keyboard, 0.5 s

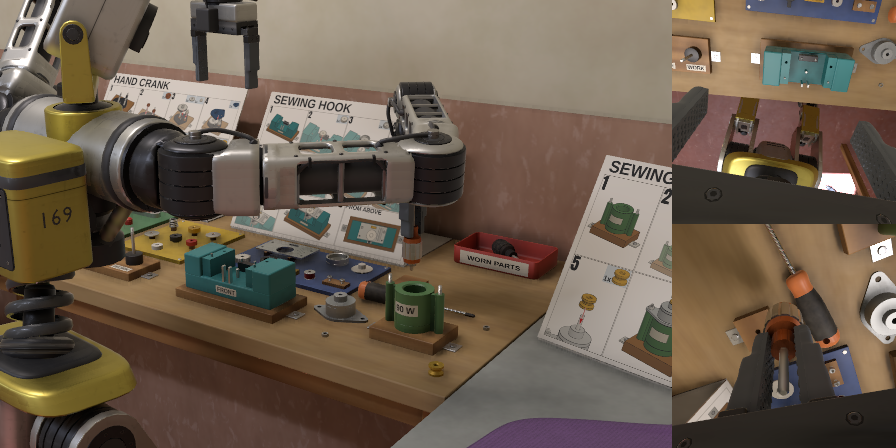R 124 476 1448, 0 100 0, -68 0 -73, 17. L -181 241 1524, 0 100 0, 75 0 -67, 110. Base. Camera 608, 0 31 95, 100 0 0

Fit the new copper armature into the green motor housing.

R> a5 r30 s111 q33 x17
